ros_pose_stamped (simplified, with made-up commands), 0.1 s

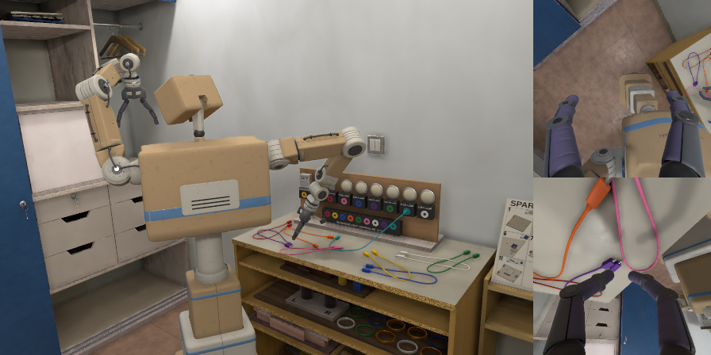R 174 -406 62, 28 37 -89, -81 59 -1, 20, tips 0 -20 146, 0 17 146. L 332 197 589, 15 -1 -99, 0 -100 1, 126, tips 0 75 146, 0 -74 147. Base. Camera -1435 204 741, 93 -28 -23, -30 -95 -5
right_pose: {position: {x: 0.1739, y: -0.4055, z: 0.0621}, orientation: {x: -0.443, y: 0.865, z: 0.103, w: 0.212}}
right_gripper: {position: 0.0201}
right_thumb: {thumb_x: 0.0000, thumb_y: -0.0200, thumb_z: 0.1456}
right_index: {index_x: 0.0000, index_y: 0.0167, index_z: 0.1459}
left_pose: {position: {x: 0.3318, y: 0.1967, z: 0.5887}, orientation: {x: 0.997, y: -0.001, z: 0.077, w: 0.003}}
left_gripper: {position: 0.1261}
left_thumb: {thumb_x: 0.0000, thumb_y: 0.0746, thumb_z: 0.1460}
left_index: {index_x: 0.0000, index_y: -0.0741, index_z: 0.1465}
base: {forward: 0.0000, left: 0.0000, turn_left: 0.000}

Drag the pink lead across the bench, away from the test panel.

right_pose: {position: {x: 0.1461, y: -0.4658, z: 0.0682}, orientation: {x: -0.522, y: 0.828, z: 0.099, w: 0.180}}
right_gripper: {position: 0.0421}
right_thumb: {thumb_x: 0.0000, thumb_y: -0.0299, thumb_z: 0.1466}
right_index: {index_x: 0.0000, index_y: 0.0292, index_z: 0.1471}
left_pose: {position: {x: 0.3329, y: 0.1967, z: 0.5883}, orientation: {x: 0.997, y: -0.001, z: 0.077, w: 0.002}}
